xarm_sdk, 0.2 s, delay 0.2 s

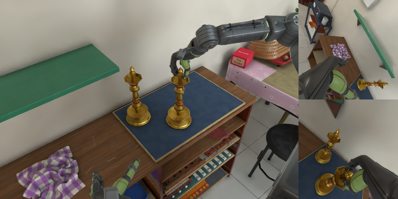R 565 -177 285, 0 -1 -100, 99 -14 0, 27, tips 14 25 124, 24 67 125, 6 67 125, -10 42 59, -22 40 55. L 408 302 332, 61 -76 -24, -64 -65 41, 96, tips 15 12 123, 21 -106 124, 4 -106 125, -13 -107 122, -28 -104 102. Base. Camera 110 454 841, 54 -52 -66, -73 -68 -6
right.set_servo_cartesian([564.6, -177.4, 285.0, -179.9, 0.7, 81.7])
right.set_gripper_position(238)
right.move_thumb(14.3, 25.4, 123.7)
right.move_index(24.1, 67.3, 125.2)
right.move_middle(6.2, 67.3, 124.7)
right.move_ring(-10.0, 41.7, 58.8)
right.move_little(-22.1, 39.7, 54.8)
left.set_servo_cartesian([407.5, 302.1, 331.6, 120.0, -61.7, 11.8])
left.set_gripper_position(850)
left.move_thumb(15.0, 12.0, 123.1)
left.move_index(21.1, -105.6, 124.2)
left.move_middle(4.0, -106.2, 125.3)
left.move_ring(-12.6, -106.9, 121.5)
left.move_little(-28.2, -104.4, 102.2)
base.move(0.0, 0.0, 0.0)

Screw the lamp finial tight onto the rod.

right.set_servo_cartesian([564.9, -179.7, 286.3, -180.2, 0.2, 126.5])
right.set_gripper_position(240)
right.move_thumb(15.2, 25.5, 124.5)
right.move_index(24.1, 67.9, 125.9)
right.move_middle(6.5, 67.6, 125.4)
right.move_ring(-9.9, 39.1, 63.7)
right.move_little(-21.9, 39.8, 57.3)
left.set_servo_cartesian([407.3, 301.8, 331.9, 120.1, -61.7, 11.8])
base.move(-0.1, 0.0, 0.0)
